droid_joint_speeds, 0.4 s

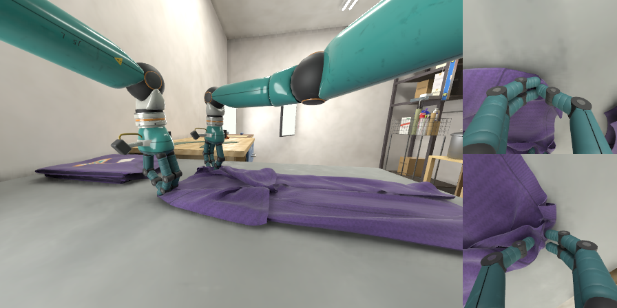R joints 102 47 -64 51 81 -86 18, 691 -245 26, 9 1 -100, 99 13 9, 17, tips 0 -17 144, 12 17 146, -12 17 146. L joints 125 26 -99 68 -72 68 98, 565 -62 22, 5 -7 -100, 83 55 0, 0, tips 0 3 139, 12 -8 142, -12 -8 143. Torso joints 387. Base. Head -28 10. Camera 178 -44 168, 87 -46 -17, -47 -88 0

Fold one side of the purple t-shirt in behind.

[-0.02, 0.03, 0.01, 0.07, 0.00, 0.00, 0.04, 1.00, 0.000, 0.040, -0.015, 0.000, -0.031, -0.010, 0.000, -0.031, -0.010, 0.01, 0.00, 0.00, 0.03, 0.00, -0.01, 0.03, 0.89, 0.000, 0.025, 0.013, 0.000, -0.021, 0.010, 0.000, -0.020, 0.008, 0.000, 0.000, 0.000, 0.000, 0.00, 0.00]
